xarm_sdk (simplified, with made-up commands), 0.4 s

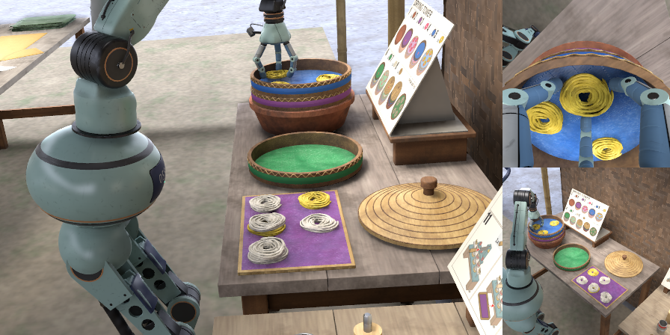R 382 428 161, 0 0 -100, 91 41 0, 72, tips 0 -45 146, 38 22 146, -37 21 146. Base. Camera 387 -1579 690, -5 92 -38, 100 2 -8
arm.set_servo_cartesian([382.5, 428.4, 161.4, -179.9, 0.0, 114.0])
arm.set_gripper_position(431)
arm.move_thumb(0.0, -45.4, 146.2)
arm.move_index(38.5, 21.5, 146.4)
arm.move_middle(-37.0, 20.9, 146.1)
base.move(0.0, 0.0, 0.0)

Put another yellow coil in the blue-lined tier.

arm.set_servo_cartesian([382.3, 428.5, 151.8, -180.0, -0.1, 113.9])
arm.set_gripper_position(428)
arm.move_thumb(0.0, -46.6, 146.3)
arm.move_index(39.6, 22.5, 146.4)
arm.move_middle(-38.1, 22.0, 146.1)
